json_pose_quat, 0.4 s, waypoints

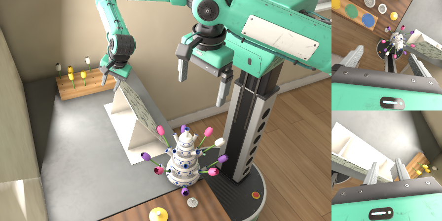R 500 -309 1113, 19 -29 -94, 51 -79 34, 42. L 541 179 1419, 1 -1 -100, 0 -100 1, 110. Base. Camera 980 517 1862, -50 -52 -69, -73 68 2
{"right": {"position": [0.500, -0.309, 1.113], "rotation": [0.166, 0.945, 0.277, 0.049], "gripper": 0.042}, "left": {"position": [0.541, 0.179, 1.419], "rotation": [0.003, 1.000, 0.000, 0.003], "gripper": 0.110}, "base": [0.000, 0.000, 0.000]}

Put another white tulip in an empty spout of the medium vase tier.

{"right": {"position": [0.511, -0.415, 1.097], "rotation": [0.164, 0.981, 0.056, 0.088]}, "left": {"position": [0.541, 0.178, 1.419]}}
